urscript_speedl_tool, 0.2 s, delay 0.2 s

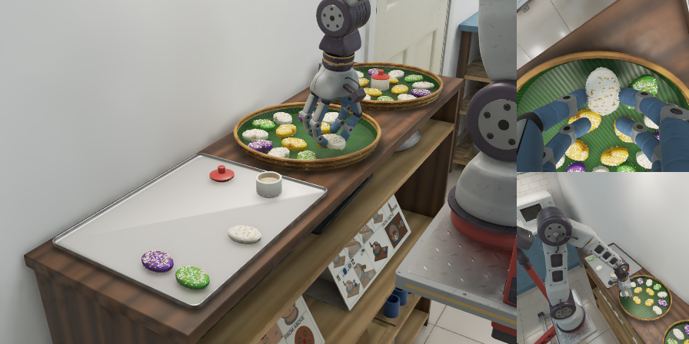R 131 486 1095, -6 99 12, -89 0 -45, 31, tips 18 -23 146, 18 24 146, -18 22 146, -18 -22 146. Camera 544, -1 46 89, 100 3 0

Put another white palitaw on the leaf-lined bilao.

speedl(in_tool([0.000, 0.000, 0.000, 0.00, 0.00, 0.00]), a=5)
rq_move(199)
set_thumb([0.000, 0.000, 0.000])
set_index([0.000, 0.000, 0.000])
set_middle([0.000, 0.000, 0.000])
set_ring([0.000, 0.000, 0.000])
